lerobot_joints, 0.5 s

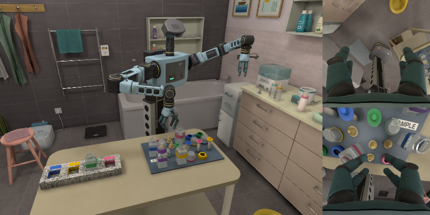R joints 86 81 -95 129 -96 84 -28, 366 -301 147, 0 -1 -100, -25 -97 1, 35, tips 19 -26 131, 19 26 131, -19 25 131, -19 -26 131. L joints 131 70 -108 99 -73 109 -29, 428 364 369, 0 0 -100, 52 -86 0, 112, tips 19 66 131, 19 -66 131, -19 -66 131, -19 66 131. Torso joints 722. Base. Camera 1119 -1019 757, -68 60 -42, 66 75 0
{"right_j1.pos": 86.3, "right_j2.pos": 81.2, "right_j3.pos": -94.8, "right_j4.pos": 128.7, "right_j5.pos": -96.3, "right_j6.pos": 84.2, "right_j7.pos": -27.7, "right_grip.pos": 32, "right_thumb_x.pos": 18.9, "right_thumb_y.pos": -26.0, "right_thumb_z.pos": 131.0, "right_index_x.pos": 18.6, "right_index_y.pos": 25.6, "right_index_z.pos": 131.3, "right_middle_x.pos": -18.6, "right_middle_y.pos": 25.2, "right_middle_z.pos": 131.1, "right_ring_x.pos": -18.6, "right_ring_y.pos": -26.0, "right_ring_z.pos": 131.1, "left_j1.pos": 131.5, "left_j2.pos": 69.7, "left_j3.pos": -107.6, "left_j4.pos": 99.2, "left_j5.pos": -72.6, "left_j6.pos": 108.9, "left_j7.pos": -28.8, "left_grip.pos": 100, "left_thumb_x.pos": 18.6, "left_thumb_y.pos": 66.1, "left_thumb_z.pos": 131.0, "left_index_x.pos": 18.6, "left_index_y.pos": -66.1, "left_index_z.pos": 131.1, "left_middle_x.pos": -18.6, "left_middle_y.pos": -66.1, "left_middle_z.pos": 131.0, "left_ring_x.pos": -18.6, "left_ring_y.pos": 66.1, "left_ring_z.pos": 131.0, "t1.pos": 722.2, "forward.pos": 0.0, "left.pos": 0.0, "turn_left.pos": 0.0}

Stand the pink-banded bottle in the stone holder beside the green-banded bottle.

{"right_j1.pos": 86.8, "right_j2.pos": 64.1, "right_j3.pos": -97.4, "right_j4.pos": 125.7, "right_j5.pos": -97.4, "right_j6.pos": 82.5, "right_j7.pos": -13.4, "right_grip.pos": 32, "right_thumb_x.pos": 18.9, "right_thumb_y.pos": -26.3, "right_thumb_z.pos": 131.3, "right_index_x.pos": 18.6, "right_index_y.pos": 25.5, "right_index_z.pos": 131.4, "right_middle_x.pos": -18.6, "right_middle_y.pos": 25.1, "right_middle_z.pos": 131.2, "right_ring_x.pos": -18.6, "right_ring_y.pos": -25.9, "right_ring_z.pos": 131.1, "left_j1.pos": 131.5, "left_j2.pos": 69.9, "left_j3.pos": -107.6, "left_j4.pos": 99.4, "left_j5.pos": -72.6, "left_j6.pos": 108.9, "left_j7.pos": -28.7, "left_grip.pos": 100, "left_thumb_x.pos": 18.6, "left_thumb_y.pos": 66.1, "left_thumb_z.pos": 131.0, "left_index_x.pos": 18.6, "left_index_y.pos": -66.1, "left_index_z.pos": 131.1, "left_middle_x.pos": -18.6, "left_middle_y.pos": -66.1, "left_middle_z.pos": 131.0, "left_ring_x.pos": -18.6, "left_ring_y.pos": 66.1, "left_ring_z.pos": 131.0, "t1.pos": 722.9, "forward.pos": -0.1, "left.pos": -0.1, "turn_left.pos": 0.0}
